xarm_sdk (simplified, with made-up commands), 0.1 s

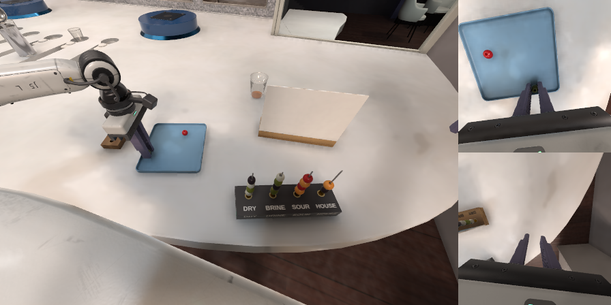R 599 -395 177, 0 0 -100, -24 -97 0, 30. L 380 391 26, 0 0 -100, -95 -33 0, 17. Base. Head 20 51. Camera 142 26 444, 60 22 -77, 34 -94 0
right.set_servo_cartesian([599.1, -395.2, 177.1, 180.0, -0.2, -13.7])
right.set_gripper_position(199)
left.set_servo_cartesian([379.8, 390.5, 25.7, -179.8, -0.1, -71.0])
left.set_gripper_position(115)
base.move(0.0, 0.0, 0.0)
head.move(19.9, 50.6)

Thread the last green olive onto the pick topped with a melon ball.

right.set_servo_cartesian([599.0, -395.3, 177.2, 180.0, -0.2, -13.7])
left.set_servo_cartesian([380.2, 386.4, 49.7, -179.9, -0.1, -70.9])
left.set_gripper_position(85)
base.move(0.0, 0.1, 0.0)
